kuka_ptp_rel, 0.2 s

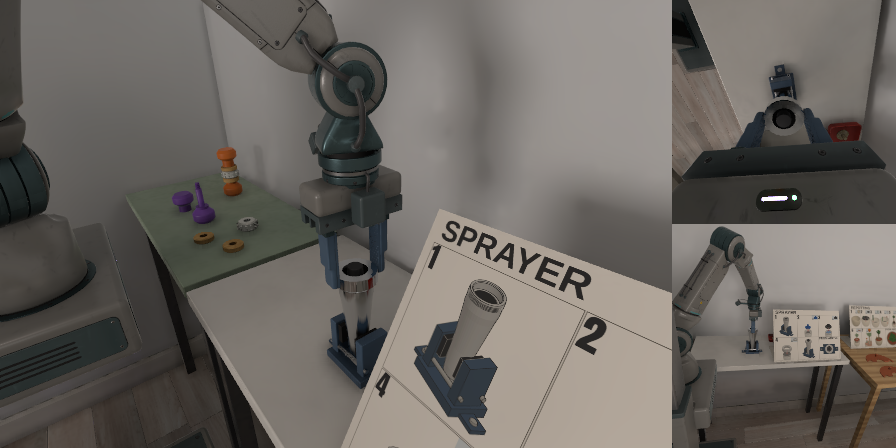R joints 67 30 32 109 -21 47 -109, 418 -311 155, 1 1 -100, 100 -8 1, 55. Torso joints 508. Base. Camera 176 -656 411, 48 77 -42, 83 -56 -6

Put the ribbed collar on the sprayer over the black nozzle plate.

PTP_REL {A1 -3.50, A2 -0.82, A3 -4.53, A4 -0.03, A5 3.02, A6 -0.53, A7 22.50}
GRIP(39.9)
